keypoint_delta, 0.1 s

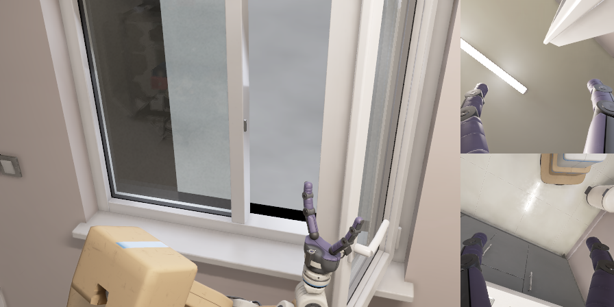R 159 982 428, 0 100 0, -13 0 99, 126, tips 0 -74 146, 0 74 147. L 185 586 813, 14 -98 11, -51 2 86, 126, tips 0 75 146, 0 -74 147. Camera 2342, -1 50 87, 100 3 0

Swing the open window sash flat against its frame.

R500500500 L536512492535491492515515482t500500500
